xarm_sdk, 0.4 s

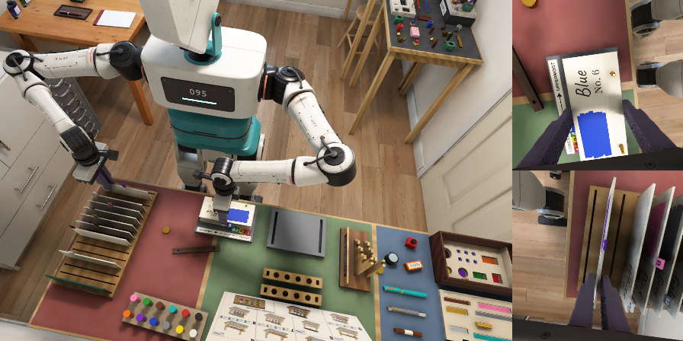R 309 -316 77, 0 0 -100, 100 -5 0, 10. L 324 107 65, 0 0 -100, -100 0 0, 79. Base. Camera 743 226 1032, -53 -4 -85, -16 99 5
right.set_servo_cartesian([309.0, -316.1, 76.6, -179.9, 0.3, 87.3])
right.set_gripper_position(68)
left.set_servo_cartesian([323.6, 107.4, 65.3, -180.0, 0.0, -90.1])
left.set_gripper_position(523)
base.move(0.0, 0.0, 0.0)

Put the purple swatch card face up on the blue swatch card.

right.set_servo_cartesian([309.4, -316.1, 76.8, -179.9, 0.2, 87.3])
right.set_gripper_position(2)
left.set_servo_cartesian([323.9, 107.3, 43.4, -180.1, -0.5, -90.0])
left.set_gripper_position(616)
